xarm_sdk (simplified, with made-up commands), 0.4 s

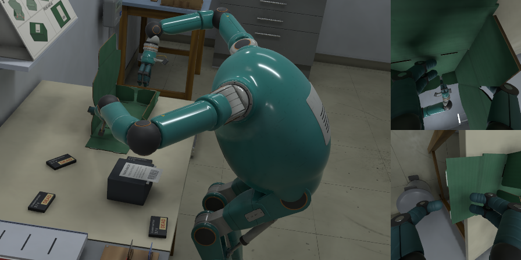R 500 -256 17, -2 44 -90, -7 90 44, 46, tips 0 -32 130, 12 31 131, -12 31 131. L 519 111 37, 30 -75 -60, 95 16 27, 72, tips 0 45 146, 12 -44 147, -12 -44 147. Base. Camera -104 1819 972, 15 -87 -46, -97 -23 11
right.set_servo_cartesian([499.6, -256.1, 16.9, 154.1, 1.0, -175.8])
right.set_gripper_position(307)
right.move_thumb(0.0, -31.9, 129.7)
right.move_index(11.5, 30.8, 130.6)
right.move_middle(-11.5, 30.8, 130.6)
left.set_servo_cartesian([519.1, 111.1, 37.1, 156.0, 49.1, 81.2])
left.set_gripper_position(487)
left.move_thumb(0.0, 45.3, 145.8)
left.move_index(11.5, -44.0, 146.6)
left.move_middle(-11.5, -44.1, 146.6)
base.move(0.0, 0.0, 0.0)

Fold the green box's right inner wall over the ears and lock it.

right.set_servo_cartesian([499.1, -232.5, -5.5, 151.5, 0.9, -175.8])
right.set_gripper_position(309)
right.move_thumb(0.0, -32.2, 130.3)
right.move_index(11.5, 30.3, 130.8)
right.move_middle(-11.5, 30.3, 130.8)
left.set_servo_cartesian([519.6, 112.1, 24.0, 155.0, 48.1, 80.5])
left.set_gripper_position(516)
left.move_thumb(0.0, 44.4, 145.9)
left.move_index(11.5, -53.8, 147.4)
left.move_middle(-11.5, -44.0, 146.9)
base.move(-0.1, 0.1, 0.0)
